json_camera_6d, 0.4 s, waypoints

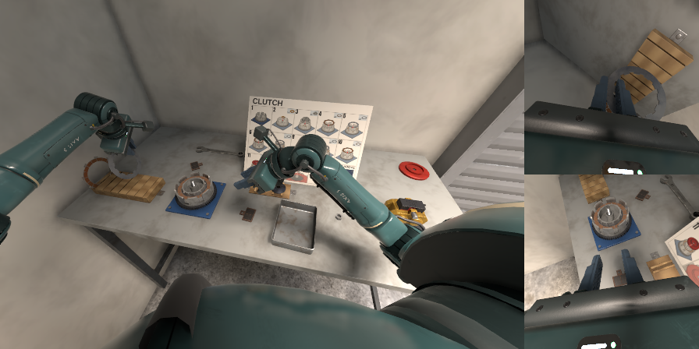R -53 14 514, -71 27 65, 36 -66 66, 33. L -433 -84 621, -27 31 91, -1 95 -32, 14. Base. Head -19 44. Camera 533, 0 -72 -69
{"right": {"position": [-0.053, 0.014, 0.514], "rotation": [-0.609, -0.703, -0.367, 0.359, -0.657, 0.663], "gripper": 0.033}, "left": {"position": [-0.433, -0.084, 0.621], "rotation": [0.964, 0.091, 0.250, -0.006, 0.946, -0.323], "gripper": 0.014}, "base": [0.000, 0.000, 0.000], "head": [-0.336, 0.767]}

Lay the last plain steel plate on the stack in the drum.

{"right": {"position": [-0.053, 0.014, 0.514], "rotation": [-0.609, -0.703, -0.367, 0.359, -0.657, 0.663], "gripper": 0.033}, "left": {"position": [-0.355, -0.079, 0.603], "rotation": [0.962, -0.273, 0.008, 0.257, 0.894, -0.366], "gripper": 0.000}, "base": [0.000, 0.000, 0.000], "head": [-0.335, 0.766]}
